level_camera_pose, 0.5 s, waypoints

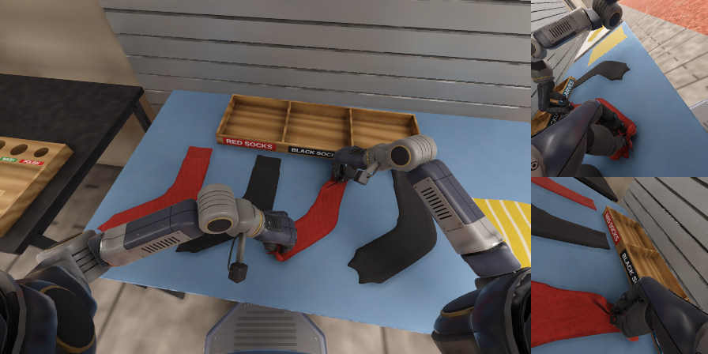R 222 561 391, 0 100 0, -59 0 81, 0, tips 16 36 125, 22 50 125, 6 49 125, -12 47 122, -28 49 109. L 32 561 178, 1 100 0, -99 1 -11, 0, tips 15 -40 125, 22 -54 126, 3 -52 125, -12 -47 122, -27 -49 110. Base. Head 0 55. Camera 1377, 0 82 57, 100 0 0
R555640348500600500441500581000t500500500i500500500m500500500r500500500l500500500 L508640294501600500401501489000t500500500i500500500m500500500r500500500l500500500 B500500500 E500500

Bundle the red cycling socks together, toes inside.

R554634348500600500441500581000t503538481i496479490m499491495r500501500l500501500 L507634294500600500401500488000t505463481i497519491m501511495r500499500 B500501500
